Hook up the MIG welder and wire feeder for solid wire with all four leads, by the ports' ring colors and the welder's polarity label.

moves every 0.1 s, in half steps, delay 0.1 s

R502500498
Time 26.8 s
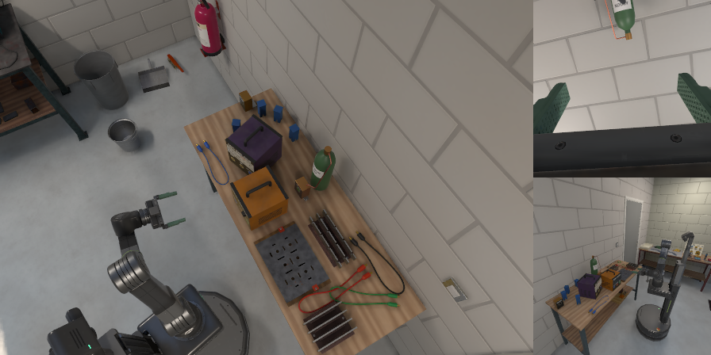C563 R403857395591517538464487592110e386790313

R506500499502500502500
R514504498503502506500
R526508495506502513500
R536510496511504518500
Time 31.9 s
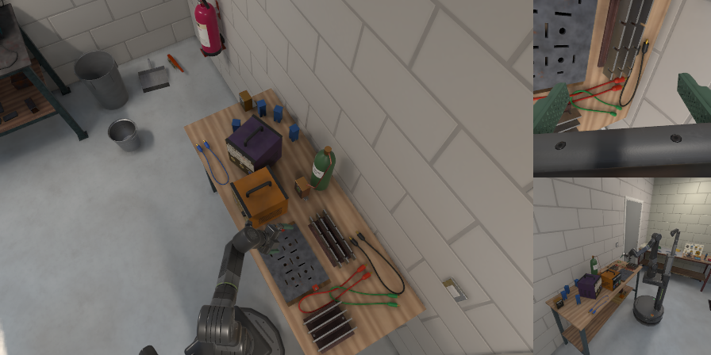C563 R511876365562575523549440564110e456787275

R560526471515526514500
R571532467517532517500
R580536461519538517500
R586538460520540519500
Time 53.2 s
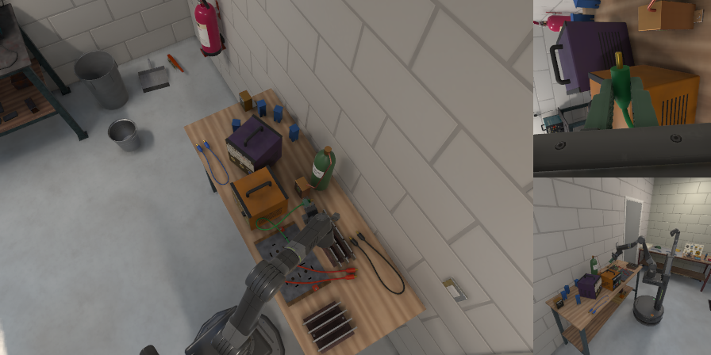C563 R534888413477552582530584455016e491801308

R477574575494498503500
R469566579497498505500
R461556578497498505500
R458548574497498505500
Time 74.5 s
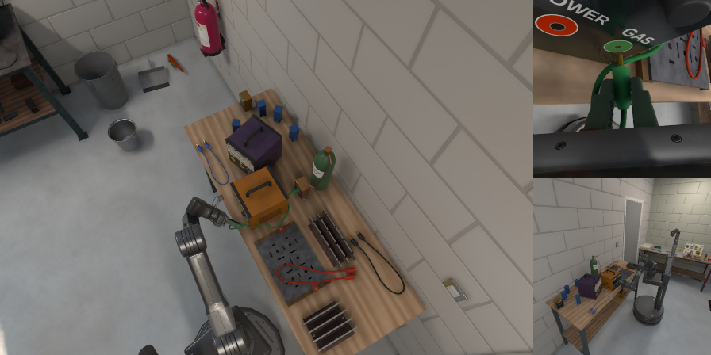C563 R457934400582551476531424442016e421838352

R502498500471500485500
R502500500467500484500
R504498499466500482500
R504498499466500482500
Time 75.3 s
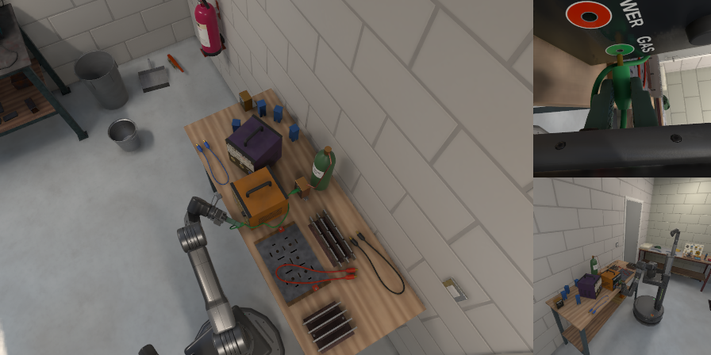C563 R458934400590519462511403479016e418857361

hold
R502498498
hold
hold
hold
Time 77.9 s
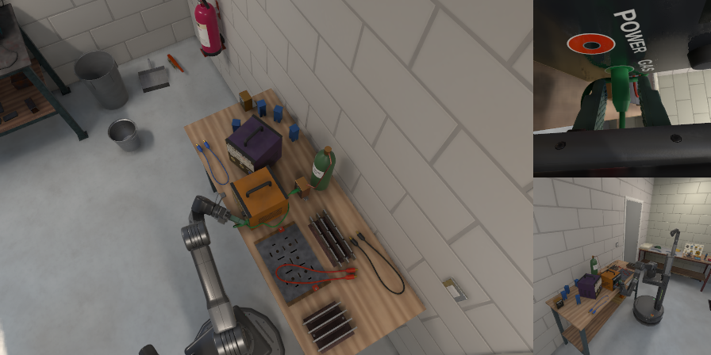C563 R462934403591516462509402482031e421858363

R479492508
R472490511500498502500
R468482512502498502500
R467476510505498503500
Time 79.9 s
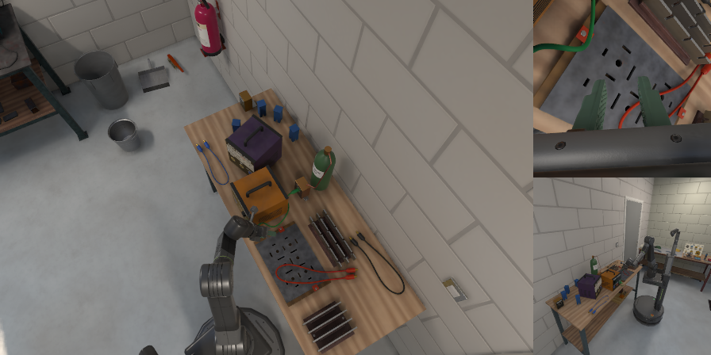C563 R499905381559579515579447468031e454795308

R614514512506488511500
R614514512506488511503
R614516512504488511500
R614516512502488510500
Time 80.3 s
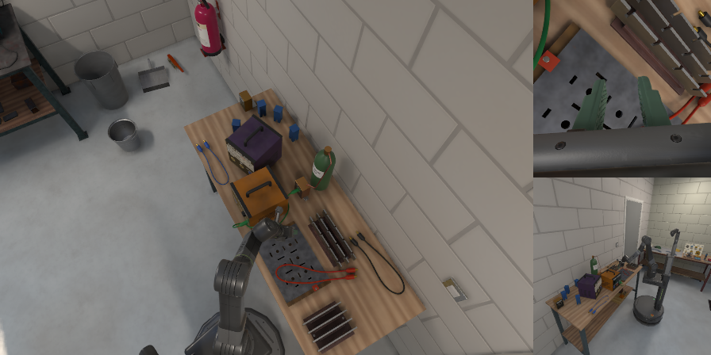C563 R523908384550584523586456474032e466796309

R614514514502488510500
R614514512502488510500
R614516512502488510500
R614516510502488510500
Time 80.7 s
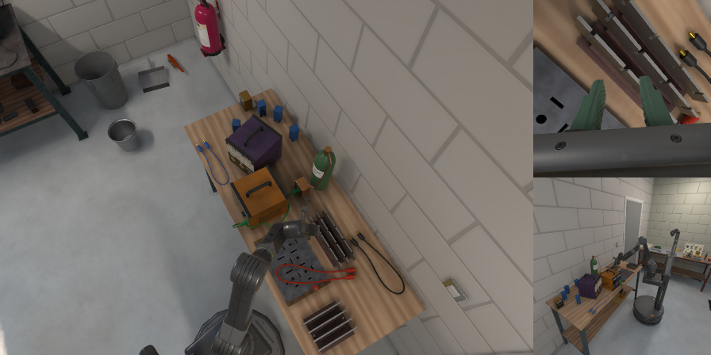C563 R548911387540587529591464482034e478800315

R609514509502486510500
R603514506504484509500
R594518504505482507500
R588520503509478505500
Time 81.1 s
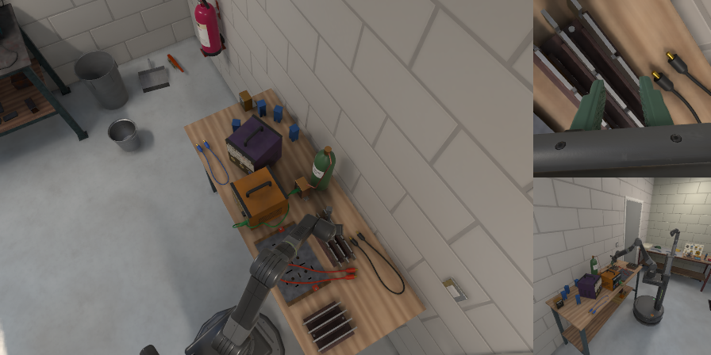C563 R573916389529589535596472493034e497810320

R579522500515476505500
R570524496519472507500
R564526493522468510500
R559526491523468514500
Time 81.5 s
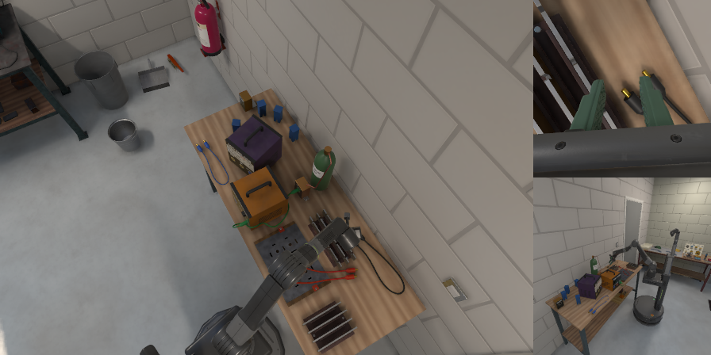C563 R589921389515585551597477509034e514820319

R557526492521466517500
R555526492520466519500
R551524491518466523500
R545522490514468524500
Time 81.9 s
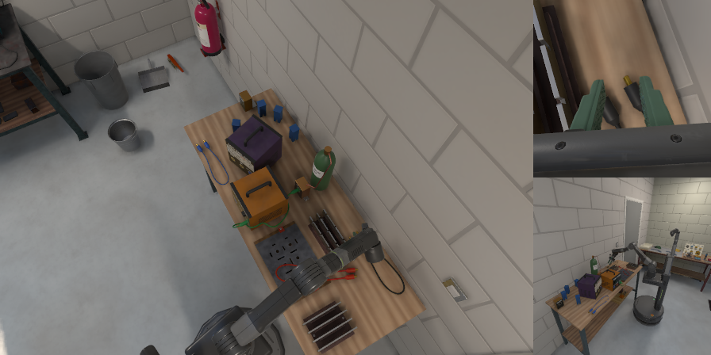C563 R600927388493578562595487527034e528831317

R539518489510474521500
R529514491505478517500
R519508493504484511500
R511506496501490508500
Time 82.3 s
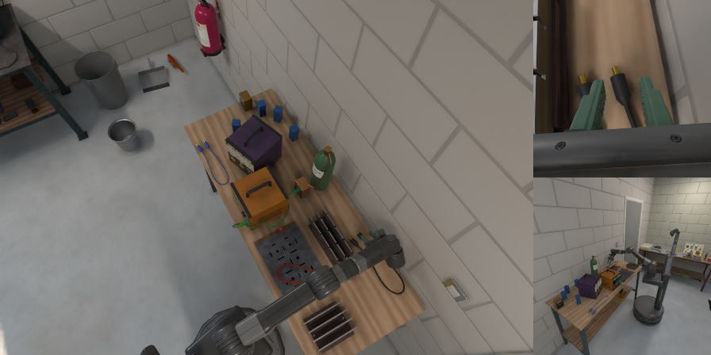C563 R608931386470571563590499545034e543853316

R504500497
hold
hold
hold
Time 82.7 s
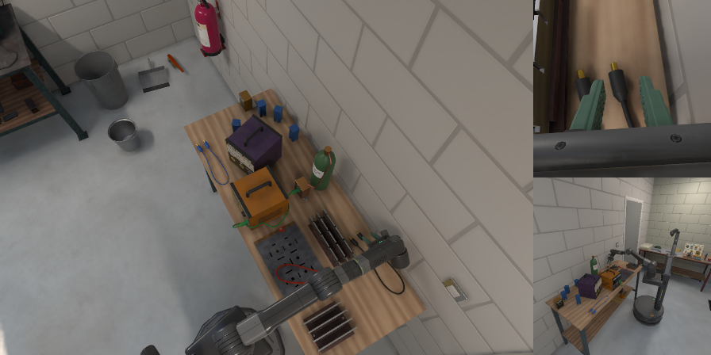C563 R610931386466570563588501547034e546860316

hold
hold
R496498501
hold
R496498501
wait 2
R494506503
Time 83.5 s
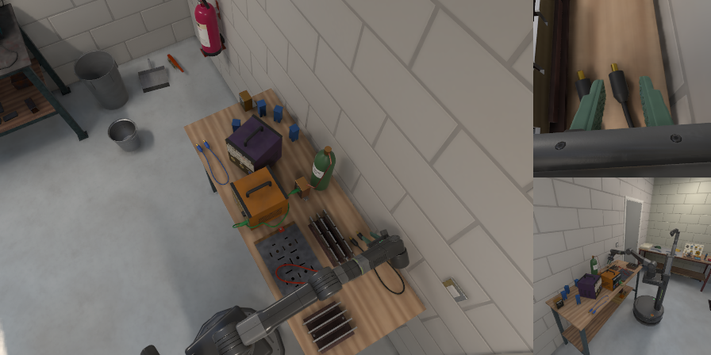C563 R609931386466570563588501547034e546860317

R491514506498500498504
R488526510495498497500
R486534513495498497505
R484542513495500497500
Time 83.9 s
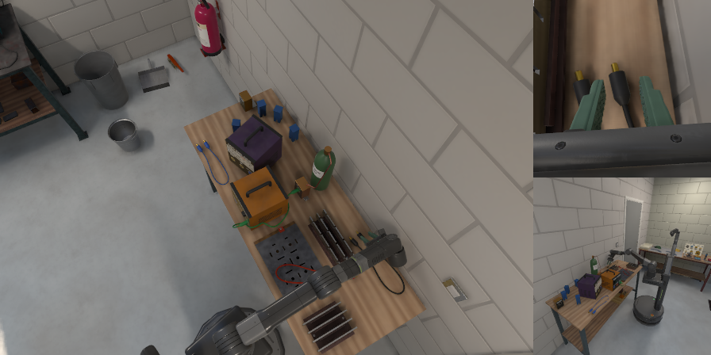C563 R608935388467572561588500548037e545860318

R486542511495500497500
R489534508
R495526505
R496516503
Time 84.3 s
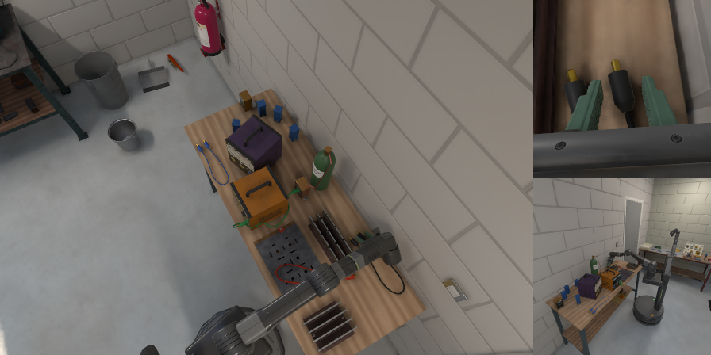C563 R606944390468574559588500548039e545864321

R496510501
hold
hold
R498498500500500498461
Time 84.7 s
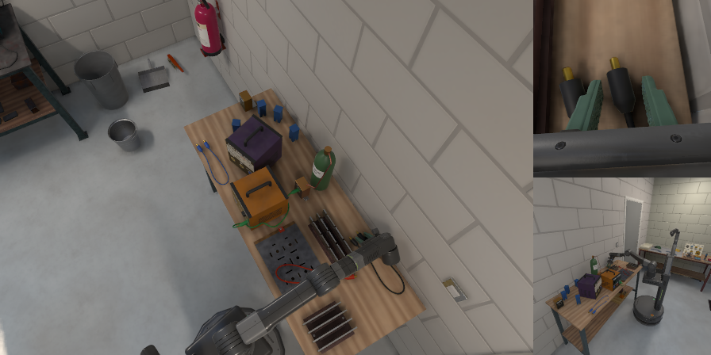C563 R605946390468574559588500548039e545865321

hold
hold
hold
hold
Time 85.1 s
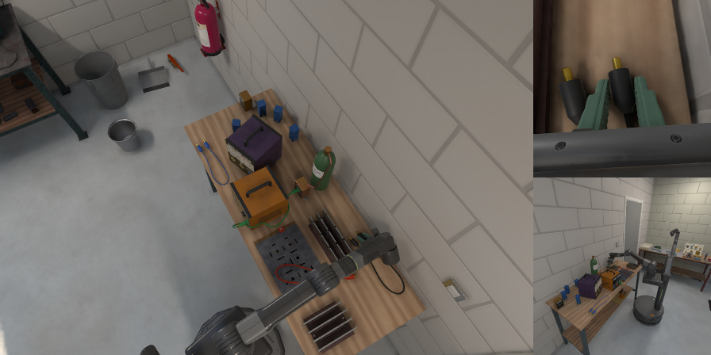C563 R605946390468574559588500548021e545864321

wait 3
R498492498
R498484498
R498470498500504500500
R498458500500508502500
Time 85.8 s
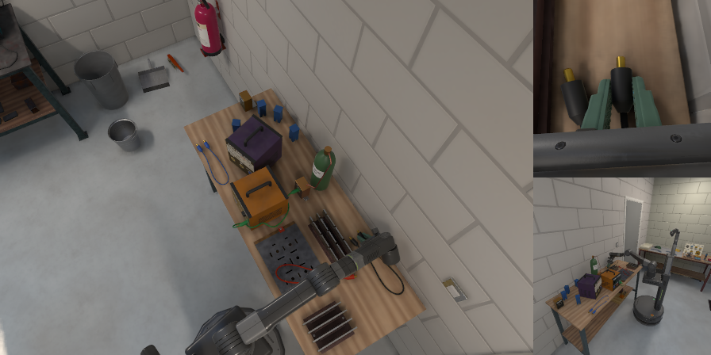C563 R605945390468574559588500548020e544863321

R500440498500514502500
R500428498503522504500
R500412498503530506500
R502404498503536506500
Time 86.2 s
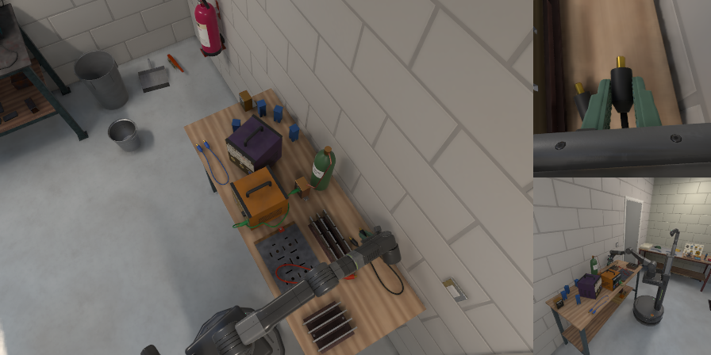C563 R606933390473573563592501538020e541853319

R503398495505544505500
R501398496507548507500
R501396496507548507500
R504396497507546505500
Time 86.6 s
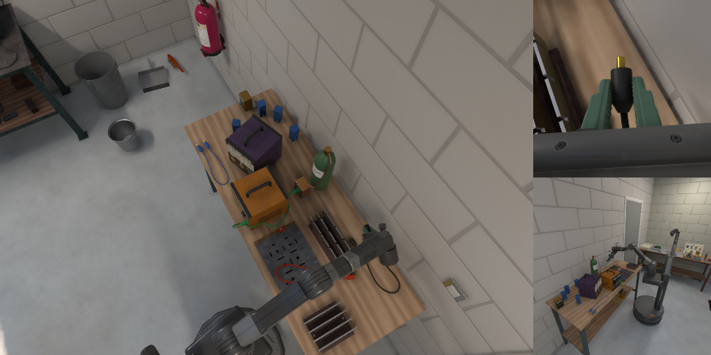C563 R607912389491570571600505508020e532833313

R502392498507542505500
R500390498509538505500
R498386500509534503500
R498382502510530500500
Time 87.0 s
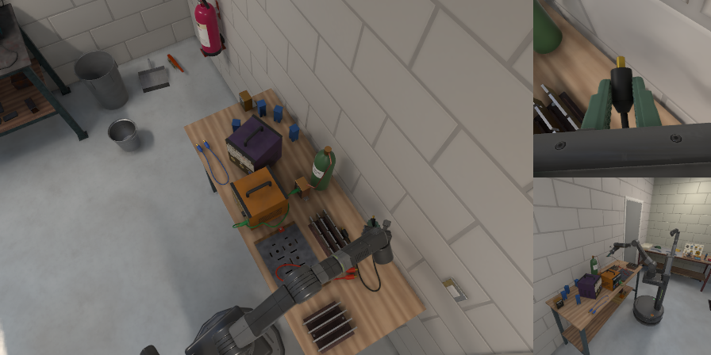C563 R607890389512566575597509477020e520818308

R496380503510524500500
R496378503510520500500
R495376505510520498500
R495376505512520498500
